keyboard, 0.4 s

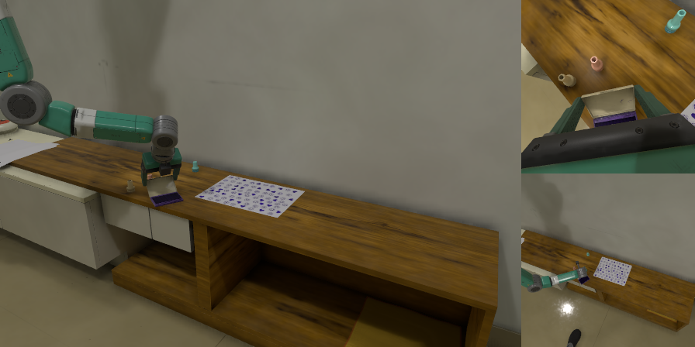R -326 501 1185, -26 84 48, 88 0 48, 89. Base. Camera 552, 0 38 93, 100 0 0

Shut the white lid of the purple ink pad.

> d5 r6 s8 i10 j5 x6
